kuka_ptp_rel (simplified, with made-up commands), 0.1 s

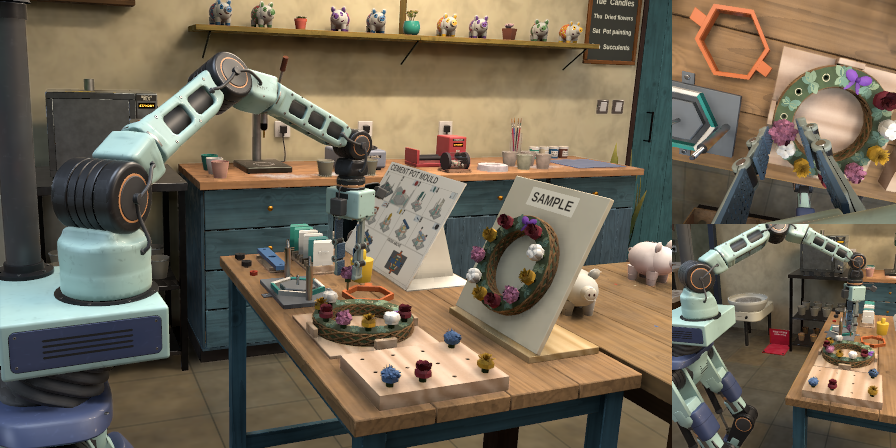R joints -46 59 -34 65 33 64 -12, 590 302 118, 0 0 -100, 40 -92 0, 38. Torso joints 370. Base. Camera -99 -1051 551, 43 88 -21, 90 -43 3

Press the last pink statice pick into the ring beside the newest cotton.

PTP_REL {A1 0.20, A2 0.72, A3 0.40, A4 0.14, A5 0.17, A6 -0.90, A7 -0.16}
GRIP(32.8)
